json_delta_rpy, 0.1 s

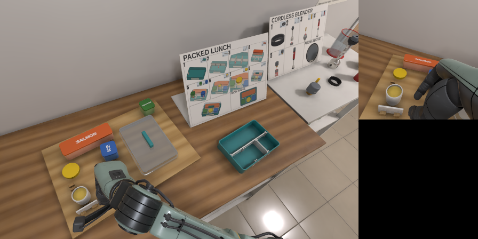R 339 574 982, -7 34 -94, 96 27 3, 6, tips 20 38 148, 21 74 150, 8 53 89, -13 49 80. Camera 142 408 1605, 58 -10 -80, -7 -99 8

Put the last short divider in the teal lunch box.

{"arm": {"position": {"x": -1.8, "y": 5.7, "z": -6.1}, "grip": 0.01, "thumb": {"thumb_x": 0.0, "thumb_y": 1.0, "thumb_z": 0.0}, "index": {"index_x": 0.0, "index_y": -3.0, "index_z": -1.0}, "middle": {"middle_x": 0.0, "middle_y": 0.0, "middle_z": -1.1}}}
